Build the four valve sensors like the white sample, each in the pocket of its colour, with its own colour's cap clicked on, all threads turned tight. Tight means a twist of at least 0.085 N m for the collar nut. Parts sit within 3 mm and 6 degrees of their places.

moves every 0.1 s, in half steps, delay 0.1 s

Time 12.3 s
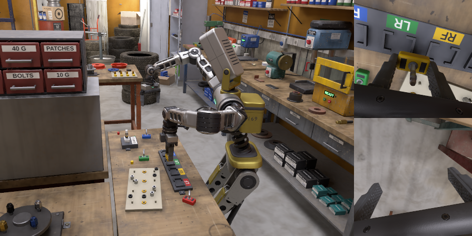C521 R462661714500600500424500435110e530585730 L496675565499600501525501403049e529604506

L526508443497502499500
L515516466
L506512484
hold
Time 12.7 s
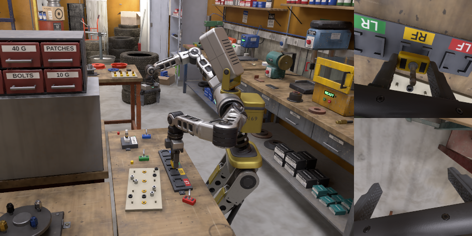C521 R462661714500600500424500435110e530585730 L501677555500600500524500403049e543613498

hold
hold
L497506499508500494500
L497514499515500489500e505516497
L497516499515500489500e506520495
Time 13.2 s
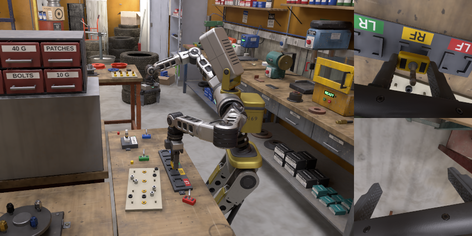C521 R462661714500600500424500435110e530585730 L501677555500600500524500403049e544614497

L498514501511500490500e503512496
L501514502506500495500e498504501
L500514500
L501508497
